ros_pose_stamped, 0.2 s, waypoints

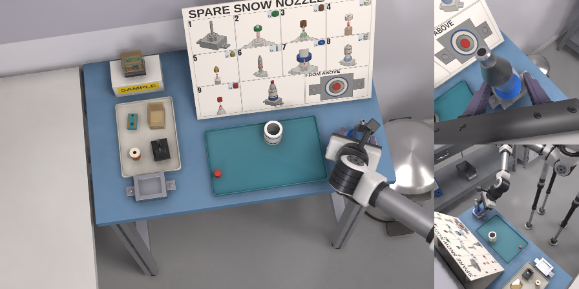R 717 -277 912, 56 -39 -73, -57 -82 0, 59. Camera 218 137 2465, 35 -6 -94, -28 -96 -4
pose: {position: {x: 0.7171, y: -0.2768, z: 0.9121}, orientation: {x: 0.888, y: -0.280, z: 0.348, w: 0.111}}
gripper: {position: 0.0589}

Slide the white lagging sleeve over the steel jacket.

pose: {position: {x: 0.7119, y: -0.2742, z: 0.9151}, orientation: {x: 0.888, y: -0.281, z: 0.348, w: 0.111}}
